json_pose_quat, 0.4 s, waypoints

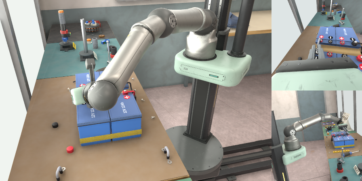R 668 -164 909, -41 -82 -40, -90 44 0, 8. Camera 1133 392 1312, -70 -51 -50, -58 81 -1
{"arm": {"position": [0.668, -0.164, 0.909], "rotation": [0.466, 0.441, -0.710, 0.290], "gripper": 0.008}}

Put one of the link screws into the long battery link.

{"arm": {"position": [0.669, -0.164, 0.904], "rotation": [0.464, 0.442, -0.710, 0.292], "gripper": 0.006}}
